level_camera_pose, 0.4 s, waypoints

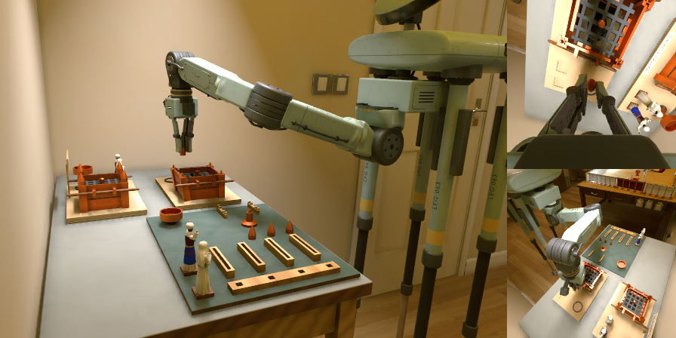R -210 242 1189, 1 100 0, -71 1 -70, 14. Base. Camera 383, 1 25 97, 100 -3 0
R448560547501600500429501430014 B500500500

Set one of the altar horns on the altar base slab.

R448572551501600500409501458007
